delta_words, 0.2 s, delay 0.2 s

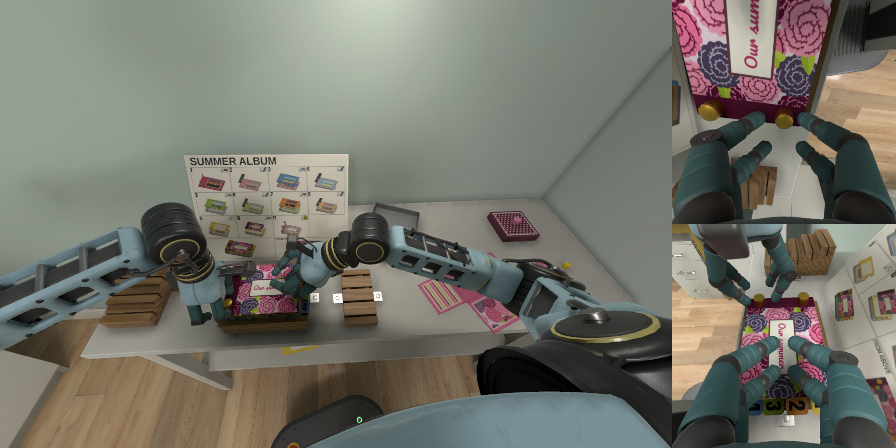R -113 465 250, -77 64 -1, -2 0 100, 8, tips 18 -12 131, 19 12 131, -19 12 131, -19 -12 131. L -240 477 204, -9 100 -1, 18 0 -98, 33, tips 18 21 131, 19 -27 131, -19 -22 131, -19 21 131. Base. Head -20 49. Camera 566, 0 75 66, 100 0 0

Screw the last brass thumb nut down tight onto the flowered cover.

R left 1 down 6 tipaway 0 close 1t500500500i500500500m500498500r500503499 L right 10 down 1 near 13 ccw 59 close 3t500500500i500503501m500500500r500500500 B500500500
